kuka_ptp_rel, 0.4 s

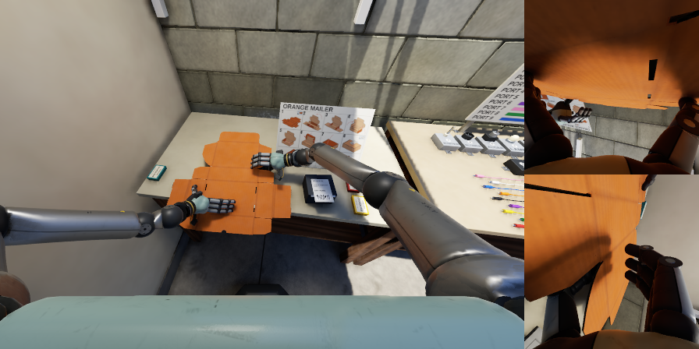R joints 59 18 -78 44 -36 37 19, 683 27 859, 16 90 -41, -19 44 88, 40, tips 0 -30 145, 23 28 146, 0 28 147, -23 28 146. L joints 68 60 -126 109 22 -24 -17, 543 214 816, 71 -39 -58, 49 87 1, 126, tips 0 103 125, 23 -103 128, 0 -103 128, -23 -103 128. Torso joints 774. Base. Head 0 52. Camera 129 1 1494, 62 0 -79, 0 -100 0

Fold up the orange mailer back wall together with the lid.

R: PTP_REL {A1 1.34, A2 0.69, A3 -1.22, A4 3.56, A5 -0.25, A6 -2.06, A7 -2.28}
R: GRIP(40.5)
L: PTP_REL {A1 1.19, A2 0.40, A3 1.25, A4 0.16, A5 -5.30, A6 0.29, A7 2.83}
L: SET_index({index_x 0.0, index_y 1.0, index_z 0.8})
